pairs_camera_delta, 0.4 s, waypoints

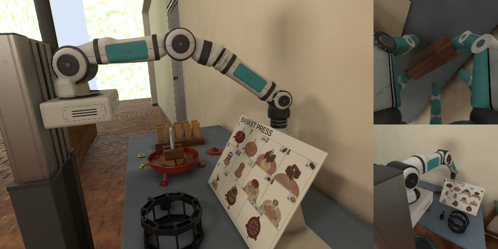R 357 151 901, 8 97 25, 97 -1 -25, 85, tips 0 -53 147, 48 -15 147, 29 39 146, -29 40 147, -49 -15 147. Base. Camera 470, -7 -96 -26

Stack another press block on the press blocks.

position x=-22 y=-109 z=-24 rotation rx=-0.1 ry=-0.5 rz=-0.1 grip=-1 thumb thumb_x=+0 thumb_y=+0 thumb_z=+0 index index_x=-14 index_y=+1 index_z=-3 middle middle_x=+0 middle_y=+0 middle_z=+1 ring ring_x=-1 ring_y=+0 ring_z=+0 little little_x=+14 little_y=+1 little_z=-3 | base forward=+0 left=+0 turn_left=+0.0
